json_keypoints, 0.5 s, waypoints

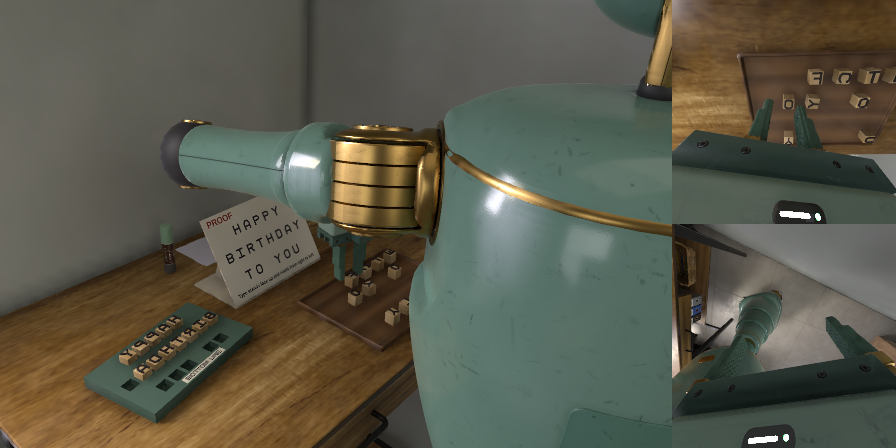R 273 -309 317, 0 0 -100, 0 -100 0, 110. L 403 281 76, 0 0 -100, 64 -77 0, 31. Base. Camera -517 249 643, 89 6 -46, 8 -100 3
{"right": {"points": [272.5, -309.0, 436.9, 272.9, -244.2, 316.8, 272.6, -374.2, 317.0]}, "left": {"points": [403.3, 280.6, 196.1, 419.5, 261.3, 76.1, 387.2, 300.4, 76.2]}, "base": [0.0, 0.0, 0.000]}

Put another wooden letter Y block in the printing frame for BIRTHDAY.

{"right": {"points": [272.2, -309.3, 436.8, 272.6, -244.3, 316.8, 272.3, -374.3, 316.8]}, "left": {"points": [437.5, 240.3, 176.4, 456.9, 223.2, 56.5, 418.8, 256.9, 56.4]}}
